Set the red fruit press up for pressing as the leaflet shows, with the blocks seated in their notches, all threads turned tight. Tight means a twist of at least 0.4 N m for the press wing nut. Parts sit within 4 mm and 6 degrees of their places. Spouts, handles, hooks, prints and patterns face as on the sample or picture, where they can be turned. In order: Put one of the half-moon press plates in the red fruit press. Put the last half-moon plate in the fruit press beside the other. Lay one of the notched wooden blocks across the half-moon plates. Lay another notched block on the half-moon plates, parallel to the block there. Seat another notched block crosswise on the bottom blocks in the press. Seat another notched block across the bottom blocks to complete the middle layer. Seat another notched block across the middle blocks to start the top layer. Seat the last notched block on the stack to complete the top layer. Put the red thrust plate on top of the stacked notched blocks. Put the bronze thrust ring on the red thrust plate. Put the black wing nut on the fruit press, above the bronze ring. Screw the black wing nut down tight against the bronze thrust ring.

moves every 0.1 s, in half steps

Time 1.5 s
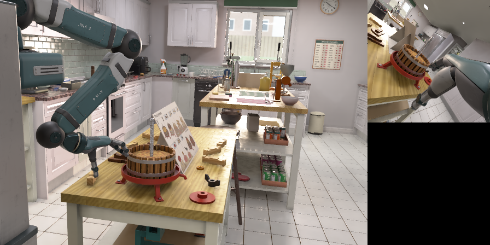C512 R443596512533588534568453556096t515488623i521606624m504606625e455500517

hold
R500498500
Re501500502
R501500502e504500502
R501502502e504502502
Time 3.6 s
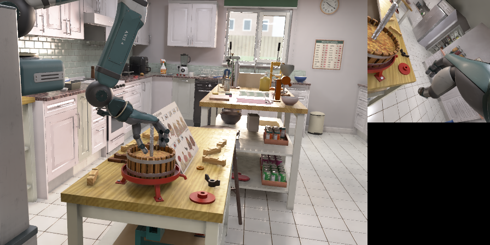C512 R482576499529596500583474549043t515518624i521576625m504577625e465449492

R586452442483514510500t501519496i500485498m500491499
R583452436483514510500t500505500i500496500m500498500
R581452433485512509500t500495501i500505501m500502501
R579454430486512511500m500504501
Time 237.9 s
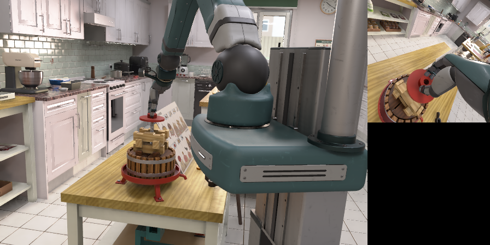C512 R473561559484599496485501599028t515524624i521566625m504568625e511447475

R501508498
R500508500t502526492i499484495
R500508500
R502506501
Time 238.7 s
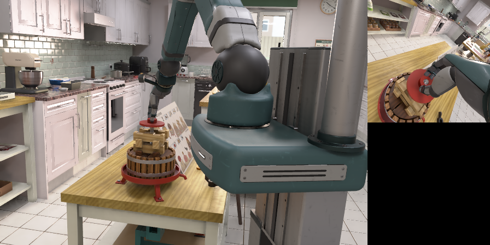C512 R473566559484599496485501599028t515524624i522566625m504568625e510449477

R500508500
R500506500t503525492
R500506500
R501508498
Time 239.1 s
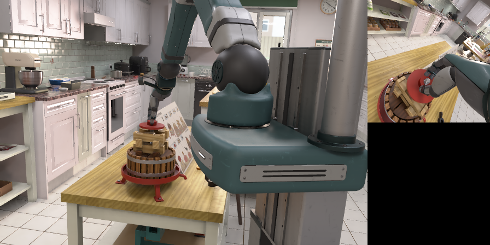C512 R473568559484599496485501599028t515524624i522566625m504568625e510450479

R501508498
R500508500
R500508500
R500508500
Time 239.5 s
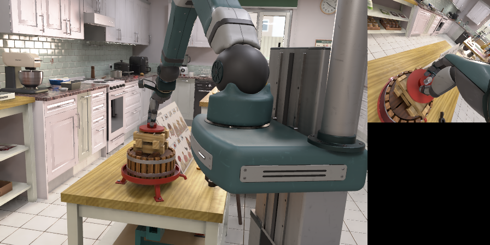C512 R473571559484599496485501599028t515524624i522566625m504568625e509452480

R503508499
R503506499
R501504498
Rt504526492
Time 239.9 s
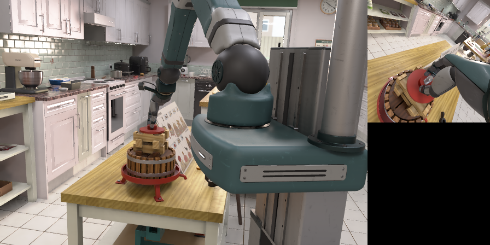C512 R473572559484599497485501599028t515524624i522566625m504568625e509453481

R500502500
hold
R500498500
hold
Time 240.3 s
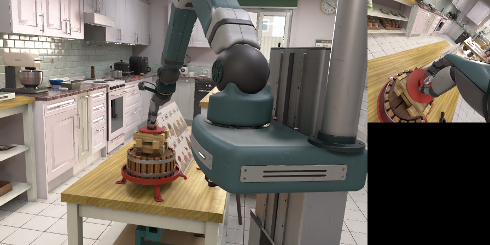C512 R473572559484599496485501599028t516524624i522566625m504567625e509453481

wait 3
Ri498483495
R500500500t501523493i498486495m500492497
Rt500510498i499494498m500497499
Rt500499500i501501500m500501500
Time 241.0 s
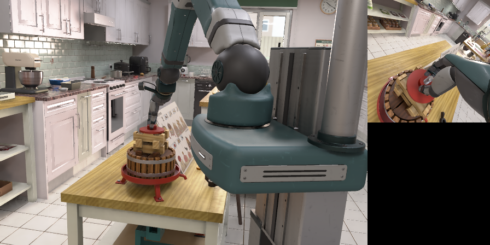C512 R473572559484599496485501599029t516523624i521567625m504568625e509453481

Rt500497500i501503500m501503500
Rt500495500i501504500m501505500
Rt500490500i500512500m500511500
Rt499492500i499510500
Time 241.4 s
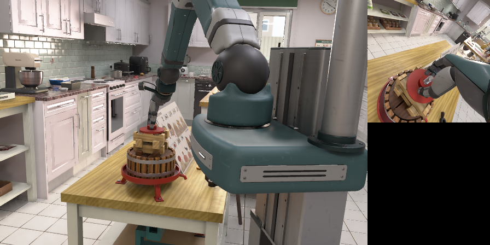C512 R473572559484599496485501599044t516516625i522575625m504576625e509453481

Rt499496500i499507500m500506500
hold
Rt500501500
Rt500501500
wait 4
R500496500
R500492500
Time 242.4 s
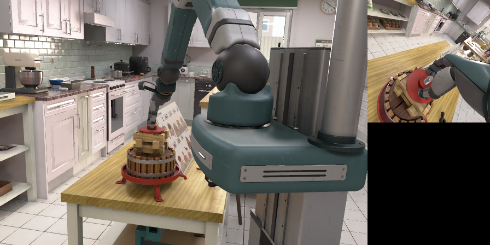C512 R473572559484599496485501599050t515514624i522579625m504579625e509452481

R501482498
R501474498
R504464497
R507456495
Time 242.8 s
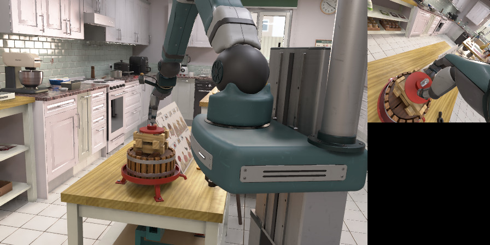C512 R473566559484599496486501599050t515514624i522579625m504579625e510450478

R520458488500498496500
R532464481501496494500
R546476472502496492500
R559490463503494490500
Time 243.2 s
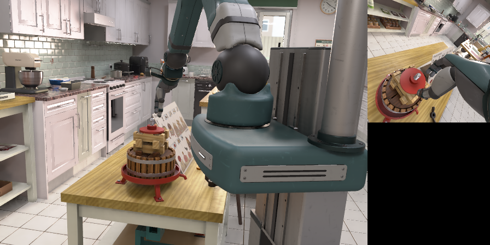C512 R479559555488599497484501599050t515514624i522579625m504579625e514443471

R568502458504494488500
R572510456502494487500
R566514459502496487500
R555512467501496489500
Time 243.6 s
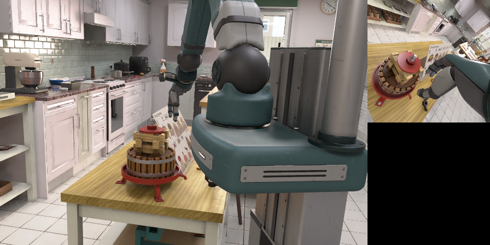C512 R495561545497600499479500598050t515514624i522579625m504579625e519439466

R540508478
R528506485500498496500
R515504492
hold
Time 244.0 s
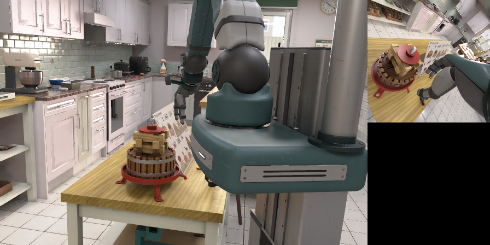C512 R500562542500600500478500598050t515514624i522579625m504579625e521438465

R503500499500500500500
R502500501
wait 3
B500500501
B500500503
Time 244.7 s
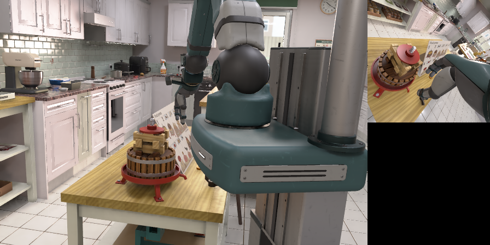C512 R500562542500600500478500598050t515514624i522579625m504579625e522438465

B500500504
B496500502
B487500501
B480500500
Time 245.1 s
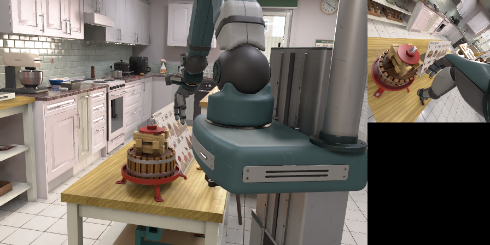C512 R500562542500600500478500597050t515514624i522579625m504579625e523438465

B484500500
B492500502
B495500508
B492500516
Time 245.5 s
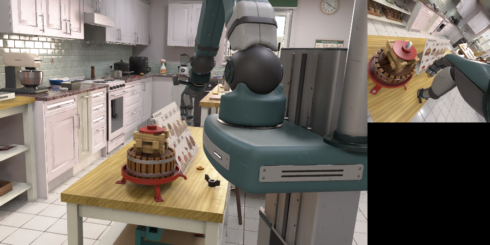C512 R506562543500600500477500597050t515514624i522579625m504579625e528438466

B487500525
R506498501 B481499534
B477499543
B473499550
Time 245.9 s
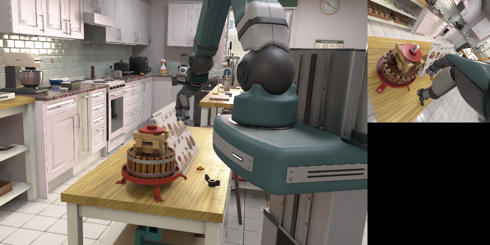C512 R502562539500600500467500595050t515514624i522579625m504579625e532438465

R500500500 B469498556
B465498563
B462498568
R498500499 B460497573
